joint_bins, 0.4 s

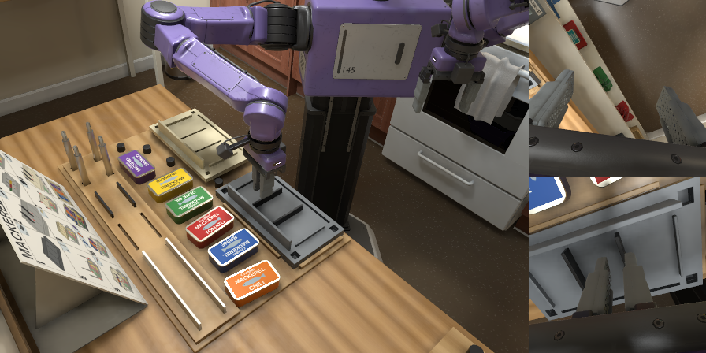R joints 121 71 54 122 -56 -95 -44, 423 -288 84, 0 1 -100, -86 -50 0, 18. L joints 142 40 69 123 100 100 -138, 345 97 258, 0 0 -100, 0 100 0, 94. Torso joints 750. Base. Camera 1132 -341 757, -74 6 -67, 4 100 4

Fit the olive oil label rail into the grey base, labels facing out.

124 103 126 55 148 129 192 70 129 128 128 128 128 129 128 255 127 128 128 128
